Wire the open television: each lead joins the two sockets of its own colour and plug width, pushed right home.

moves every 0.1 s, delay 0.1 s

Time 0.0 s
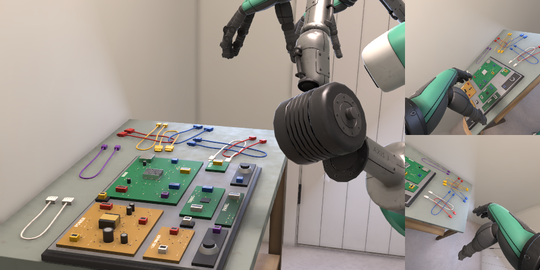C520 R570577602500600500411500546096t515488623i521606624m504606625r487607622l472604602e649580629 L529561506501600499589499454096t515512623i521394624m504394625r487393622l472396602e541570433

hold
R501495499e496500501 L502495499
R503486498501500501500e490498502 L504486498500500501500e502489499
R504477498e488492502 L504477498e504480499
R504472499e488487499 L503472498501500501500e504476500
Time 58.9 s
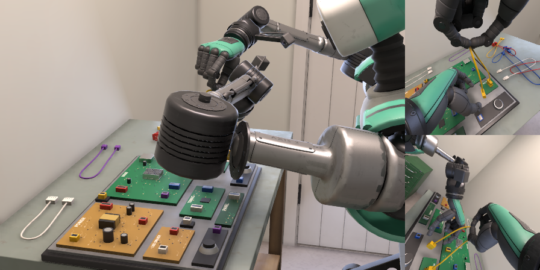C520 R507588544467588465462454420000t517541607i519554608m506545563r490543556l478542550e603586609 L513620537525592531588492453026t515482625i515425625m506457574r490460566l479461560e499573427

L507503512500506496500t500495500i500505500
Li500505500
Lt500495500i500505500
Lt500495500i500505500
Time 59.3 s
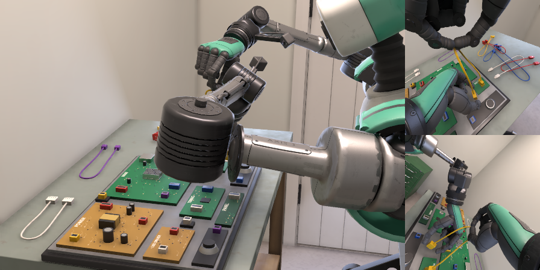C520 R508588544467588465463454420000t517541607i519554608m506545563r490543556l478542550e603586609 L515621540530591530585489448018t515477625i515430625m506457574r490460566l479461560e499574430

Lt500494500i500505500
Lt500494500i500505500
Lt500494500i500505500
Lt500495500i500505500
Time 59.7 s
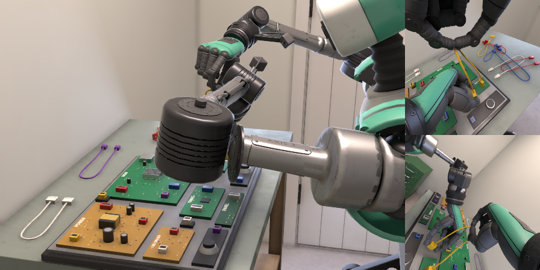C520 R507588544467588465462454420000t517541607i519554608m506545563r490543556l478542550e603586609 L515621540530591530585489448009t515470625i515436626m506457574r490460566l479461560e499574429

R499502500 L497500499500498500500i500506500
R497505501 L492500498500496501500t501494498i501505498m500500499l500500499
R493510502 L485500496500493502500t501489496i502510496m500500497r500500497l500500497
R489512502 L479500495500490503500t501484494i502514494
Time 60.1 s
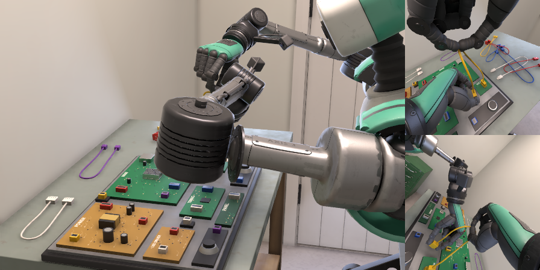C520 R506591544467588465463454420000t517541607i519554608m506545563r490543556l478542550e602586609 L512621539527591532588490453006t515469625i516438625m506456573r490460565l479461559e499574429

R486514503 L472501493500487505500t501485495m500500497r500500497l501500497e501495497
R484514504 L468501492500485505500i502513496m500500497r500500497l501499498e501495498
R485511504 L469501493500486505500m500500497l501499498e501496499
R487507503 L474501494500488504500m500500497r500500497l500500498
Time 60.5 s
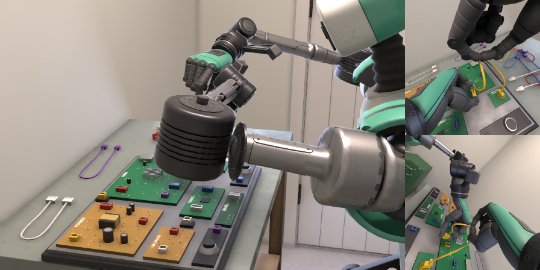C520 R500596546467588465463454420000t517541607i519554608m506545563r490543556l478542550e598588609 L498622537514592536596496472006t515468624i516438625m506456570r490460562l479460556e499572428

R491504502 L482501495500492503500m500500497r500500497l500500498
R494503501 L489501497500495502500
L494500499500497502500m500500497r500499497l500499498
hold
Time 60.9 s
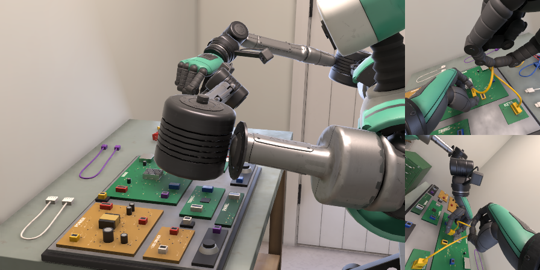C520 R496598546467588465463454420000t517542607i519554608m506545563r490543556l478542550e595588609 L492622535507593537598500481006t515468624i516438625m506456567r490460559l479460553e499572428

Lt502486496m500500497l500499498
hold
Lm500499498r500499499
R502501504 L502501504
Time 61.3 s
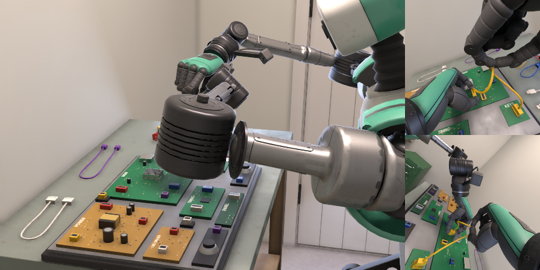C520 R497598546467588465463454420000t517541607i519554608m506545563r490543556l478542550e595588609 L492622535507593537598500481006t515468624i516438625m506456564r490459557l478459552e499572428

R505502509 L504503509501500499500
R506502512 L506504512r499499499
R505503511 L505504511501500500500
R503505506 L503505506
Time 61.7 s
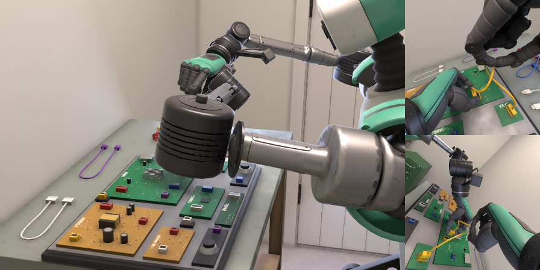C520 R498599551466587465463454420000t517541607i519554608m506545563r490543556l478542550e599588609 L494624540508592537598500481006t515468624i516438625m506455563r490458556l478459551e499574432

R501507502 L501507502
R500507500 L500508500
R500506500 L500507499
L501504499
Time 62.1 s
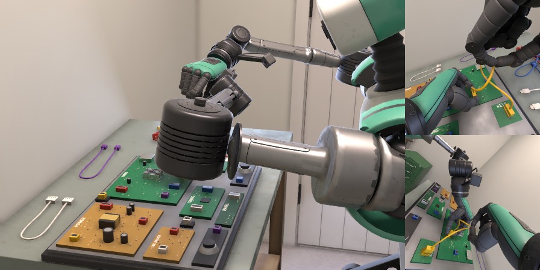C520 R499602551467588465463454420000t517541607i519554608m506545563r490543556l478542550e600589609 L494627540507592538598500481006t515468624i516438625m506455563r490458556l478459551e499575433

hold
hold
L500505499t502479492i503521492e500498500
L500507499t503472489i505527488
L501508498t503472488i505528487
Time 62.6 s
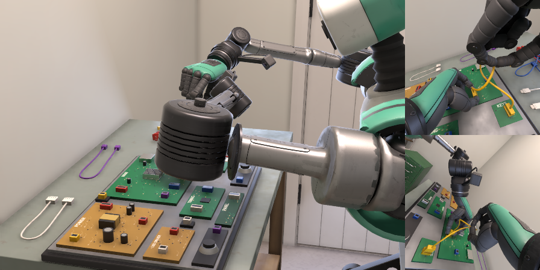C520 R499602551467588465463454420000t517541607i519554608m506545563r490543556l478542550e600589610 L494627540507592538598500481005t516467624i515438625m506455563r490458556l478459551e499575433

L501510498r500499500
Li505528488
hold
hold
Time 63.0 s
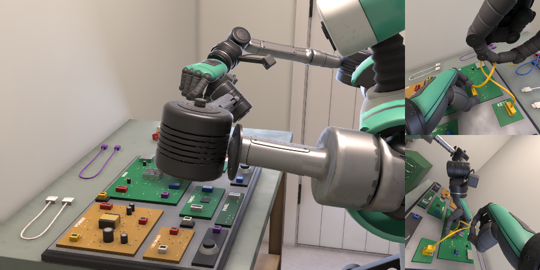C520 R499602551467588465463454420000t517541607i519554608m506545563r490543556l478542550e600589609 L495628540507592539598501481005t517466624i517438625m506455563r490457556l478459551e499575432

hold
hold
hold
hold
hold
hold
hold
hold
Lt501474489
hold
hold
hold
hold
hold
hold
hold
hold
hold
hold
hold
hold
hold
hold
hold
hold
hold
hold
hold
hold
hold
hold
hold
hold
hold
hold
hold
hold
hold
Li504529487
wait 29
Lt501475490i504529486
hold
hold
hold
hold
hold
hold
hold
hold
hold
hold
hold
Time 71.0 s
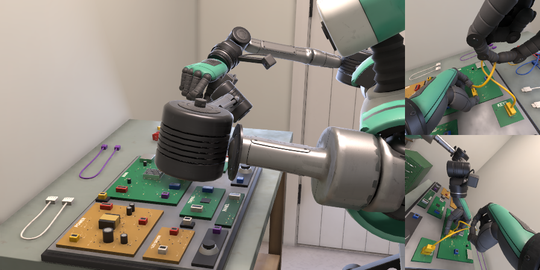C520 R499602551467588465463454420000t517541607i519554608m506545563r490543556l478542550e600589609 L495628539507592538598500481005t516467624i517438625m506455563r490457556l478459551e499575432

hold
hold
hold
hold
hold
hold
Lt502474490
hold
hold
hold
hold
hold
hold
hold
hold
hold
hold
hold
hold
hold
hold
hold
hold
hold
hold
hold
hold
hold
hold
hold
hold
Lt503473489
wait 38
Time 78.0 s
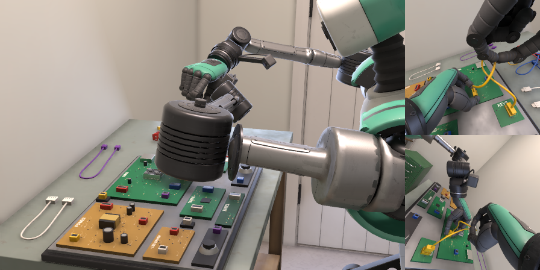C520 R499602551467588465463454420000t517541607i519554608m506545563r490543556l478542550e600589609 L495629539507592538598500481005t517467624i518439625m506455563r490457556l478459551e499575432

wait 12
Rt501508495l500500501 L500504500t502482494i502519492
Rt500499499i500501498m500499503r500498502l501499503 L500503500t500496499i500505499
Rt499485500i498514500m500499506r500498504l501498507 L500501499t500501500i500499500
R500500500t499479499i497521499m500498509r500498509l501498507 L500498498t500501500i500499500
Rt499481501m500498505r500499507l500499506 L499495495t500502500i500498500
Rt500487501m500500506r500499505 L498493491t500502500i500498500
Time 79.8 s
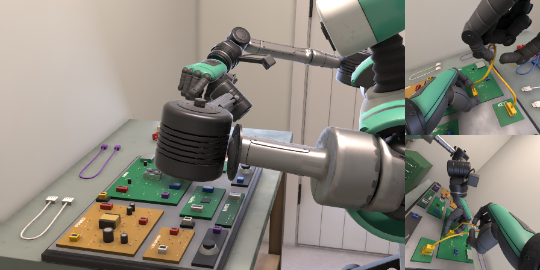C520 R499602551467588465463454420015t517526607i517569608m506543570r490541562l479540557e600589610 L495628539508592538598500481009t517469624i518436625m506455563r490457556l478459551e499575431

Rt500495500r500500502 L498492488t499508500i499493500m500501503r500501502l500500502
Ri500501500 L499493488t499508500m500500506r500500504l500501504
R501497501r500500501 L498495492t498506500i498495500m500500506r500501504l500501503
R503493503 L499497495m500500506l501503504
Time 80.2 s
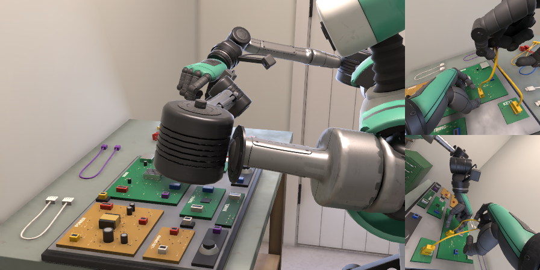C520 R499602551467588465463454420025t517519607i516575607m506543574r490540565l478540559e600589609 L494625534508592538598500481019t516476624i517430625m506456567r490457559l478459554e499574427

R506488506 Lm500501505r500503504l501501503
R508484508 Lm500501504r500502504l501501504
R508481508 Lm500500502r500501504
R507482508 Lm500500502
